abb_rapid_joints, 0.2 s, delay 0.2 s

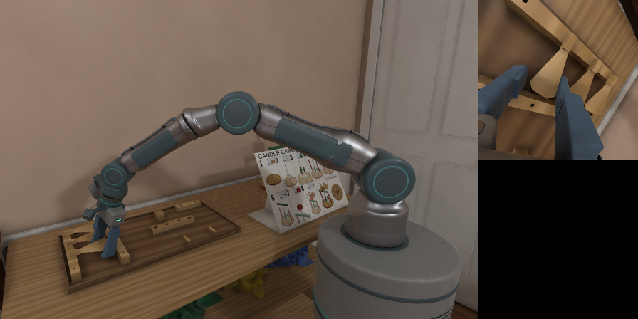R joints -55 61 61 -4 34 126, 503 662 46, 26 30 -92, 88 31 35, 52. Torso joints 154. Base. Camera -388 686 507, 83 -49 -25, -51 -86 0
MoveAbsJ [-55.1,60.8,61.4,-3.6,34.3,126.3], vmax, fine, tool0;
g_MoveTo 52.4;
Set_torso [153.6];
Set_base [0.0,0.0,0.0];

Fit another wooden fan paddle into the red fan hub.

MoveAbsJ [-55.2,60.7,61.8,-4.1,33.8,126.6], vmax, fine, tool0;
g_MoveTo 34.9;
